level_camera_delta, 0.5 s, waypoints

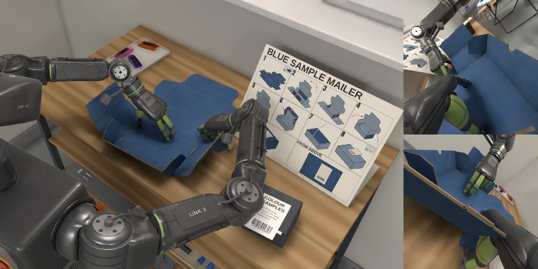R 38 1000 883, -4 100 2, -81 -5 58, 33, tips 17 13 108, 16 78 108, 6 44 74, -10 40 66, -21 39 60. L -154 984 929, 3 100 0, -87 2 49, 96, tips 15 9 123, 24 -104 125, 6 -105 125, -10 -40 66, -21 -39 59. Base. Camera 999, 0 73 68, 100 0 0

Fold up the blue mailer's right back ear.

R494482503500500501494t499505499i499500500m500499501r500501499l500499500 L498509499500501503500t500499500i500498500m501497500r500500499l500500499 B500500501
